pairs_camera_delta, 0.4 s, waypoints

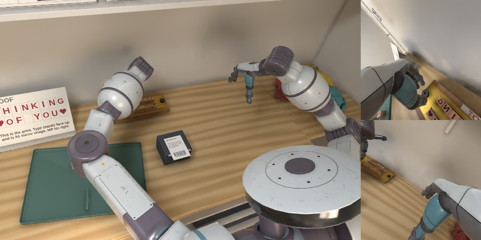R 260 -134 1241, -12 68 72, -39 -70 60, 119, tips 21 -14 152, 30 130 154, 6 130 155. L -308 -76 1329, -14 68 72, 99 4 15, 28, tips 22 -34 154, 34 -82 154, 9 -82 155. Base. Camera 1018, 12 -68 -72

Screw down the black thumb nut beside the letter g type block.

R: position x=+0 y=+0 z=+0 index index_x=+0 index_y=+0 index_z=+0 middle middle_x=+0 middle_y=+0 middle_z=+0 | L: position x=-2 y=+18 z=+19 rotation rx=+0.1 ry=-0.3 rz=+0.5 grip=-1 thumb thumb_x=+0 thumb_y=-1 thumb_z=+0 middle middle_x=+0 middle_y=+1 middle_z=+0 | base forward=+0 left=+0 turn_left=+0.0
